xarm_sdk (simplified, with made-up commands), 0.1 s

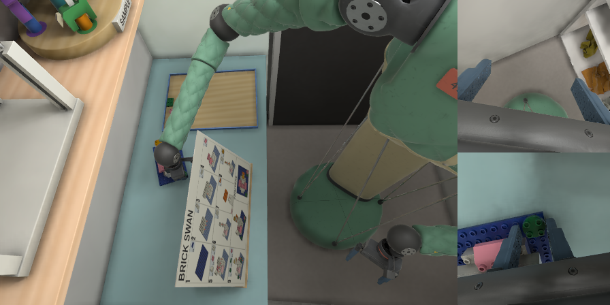R 498 -617 27, -1 0 -100, 57 82 -1, 34. L 362 143 -11, 50 0 -86, 0 -100 0, 110. Base. Camera 595 -147 1049, -26 -33 -91, -62 77 -11
right.set_servo_cartesian([498.0, -616.6, 26.6, -179.5, -0.3, 145.2])
right.set_gripper_position(265)
left.set_servo_cartesian([361.8, 143.4, -11.2, 179.8, -30.2, 0.0])
left.set_gripper_position(850)
base.move(0.0, 0.0, 0.0)

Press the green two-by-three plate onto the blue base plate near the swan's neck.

right.set_servo_cartesian([496.5, -619.1, 50.0, -179.5, -0.3, 145.2])
